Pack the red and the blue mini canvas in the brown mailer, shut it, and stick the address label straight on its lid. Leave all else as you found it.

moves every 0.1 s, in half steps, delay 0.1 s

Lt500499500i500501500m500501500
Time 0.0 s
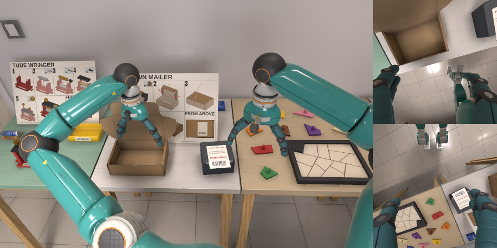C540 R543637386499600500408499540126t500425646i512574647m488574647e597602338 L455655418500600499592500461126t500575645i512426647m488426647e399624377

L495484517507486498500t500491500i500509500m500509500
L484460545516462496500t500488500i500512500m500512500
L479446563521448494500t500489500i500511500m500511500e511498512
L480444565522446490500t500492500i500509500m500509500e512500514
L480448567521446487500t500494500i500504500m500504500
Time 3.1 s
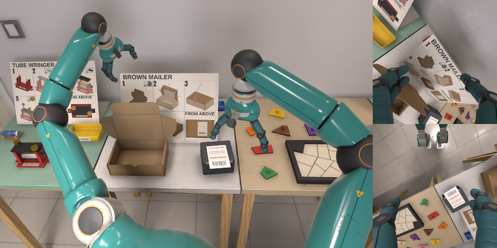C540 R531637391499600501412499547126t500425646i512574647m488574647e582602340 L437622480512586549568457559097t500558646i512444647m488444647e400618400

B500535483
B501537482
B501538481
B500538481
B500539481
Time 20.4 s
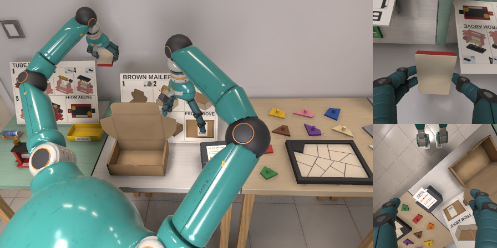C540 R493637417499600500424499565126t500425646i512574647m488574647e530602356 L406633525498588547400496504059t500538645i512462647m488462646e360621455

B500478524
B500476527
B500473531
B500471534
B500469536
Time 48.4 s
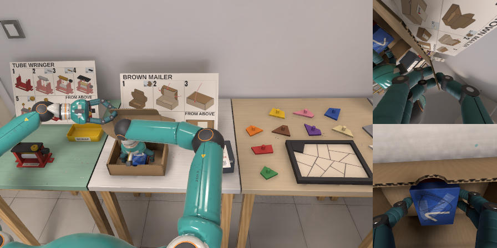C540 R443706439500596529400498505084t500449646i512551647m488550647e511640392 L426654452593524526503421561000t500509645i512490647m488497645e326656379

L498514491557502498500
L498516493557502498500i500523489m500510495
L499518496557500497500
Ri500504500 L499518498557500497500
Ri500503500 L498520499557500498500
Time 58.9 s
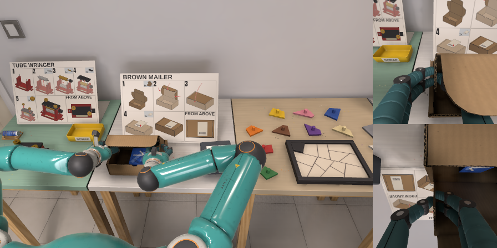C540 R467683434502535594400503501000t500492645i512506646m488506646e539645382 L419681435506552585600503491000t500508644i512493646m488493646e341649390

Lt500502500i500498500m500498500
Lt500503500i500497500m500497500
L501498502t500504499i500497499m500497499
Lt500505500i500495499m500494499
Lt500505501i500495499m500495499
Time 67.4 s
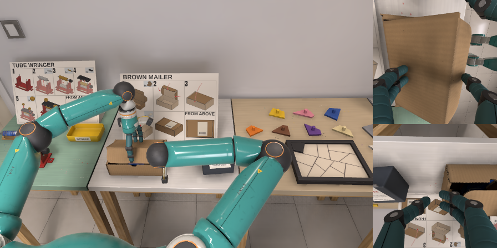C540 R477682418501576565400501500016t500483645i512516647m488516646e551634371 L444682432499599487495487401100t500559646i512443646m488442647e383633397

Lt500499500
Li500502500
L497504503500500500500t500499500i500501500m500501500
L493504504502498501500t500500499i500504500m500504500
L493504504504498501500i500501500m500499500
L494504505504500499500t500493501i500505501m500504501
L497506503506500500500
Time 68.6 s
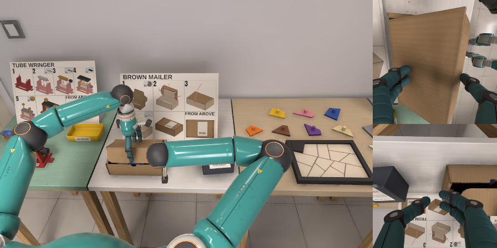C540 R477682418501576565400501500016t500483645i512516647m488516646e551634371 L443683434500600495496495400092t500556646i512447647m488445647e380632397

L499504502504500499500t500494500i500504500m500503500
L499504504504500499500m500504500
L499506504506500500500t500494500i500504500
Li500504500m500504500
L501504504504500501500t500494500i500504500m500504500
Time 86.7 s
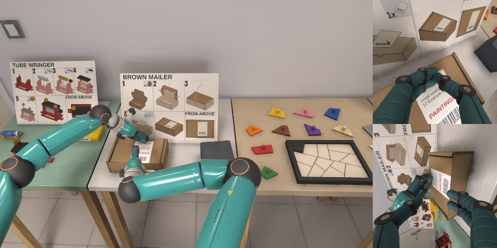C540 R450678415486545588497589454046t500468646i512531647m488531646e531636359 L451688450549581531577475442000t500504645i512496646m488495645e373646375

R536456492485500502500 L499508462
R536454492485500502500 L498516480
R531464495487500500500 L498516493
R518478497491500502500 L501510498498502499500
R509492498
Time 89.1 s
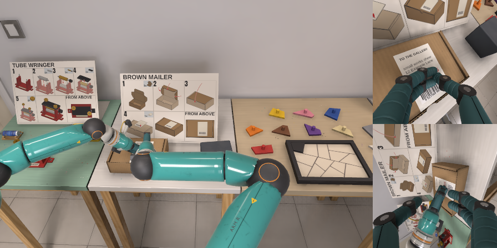C540 R460665412485557581496581442048t500467646i512532647m488532646e542627348 L450689434550581531577475441000t500504645i512496646m488496645e359643373

L499498483
L498506485
L499512489
L499512496
L501512498
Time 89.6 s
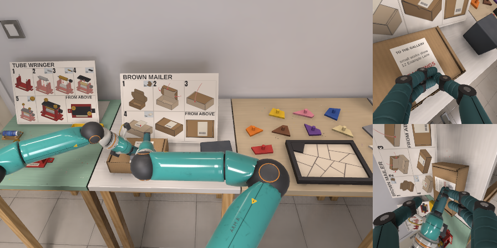C540 R460665412485557581496581442048t500467646i512532647m488532646e542627348 L449690430550581532577475441000t500504645i512496646m488495645e357641372

hold
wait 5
L499484498t500500499i500500499m500498502
L495456496t500508501i500493501m500492502
L484440491t500516501i500486501m500487501
L470442481t500517501i500486501m500486501
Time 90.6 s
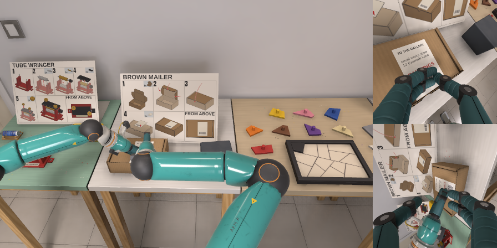C540 R460665412485557581496581442048t500467646i512532647m488532646e542627348 L449685430550581531577475441000t500506644i512495646m488493646e356639372

L458446473i500488500m500490500
L451450468t500505500
L447450467
L453454469e456474472
L472472481
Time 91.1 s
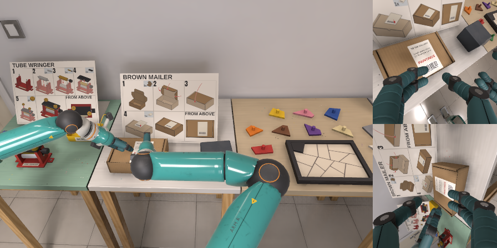C540 R460665412485557581496581442048t500467646i512532647m488532646e542627348 L437671422550581532577475441026t500522646i512479647m488480646e344632365

L491492495
hold
hold
hold
hold
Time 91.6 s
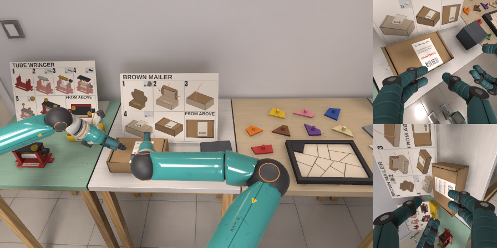C540 R460665412485557581496581442048t500467646i512532647m488532646e542627348 L434667420550581531577475441026t500522646i512479647m488479646e341630363

L500500500
hold
hold
hold
hold
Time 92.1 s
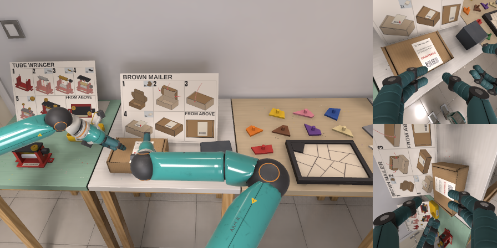C540 R460665412485557581496581442048t500467646i512532647m488532646e542627348 L434667420550581531577475441026t500522646i512479647m488479646e341630363

hold
hold
hold
hold
hold
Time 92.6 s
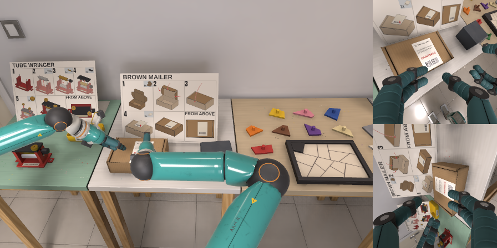C540 R460665412485557581496581442048t500467646i512532647m488532646e542627348 L434667420550581531577475441026t500522646i512479647m488479646e341630363

done
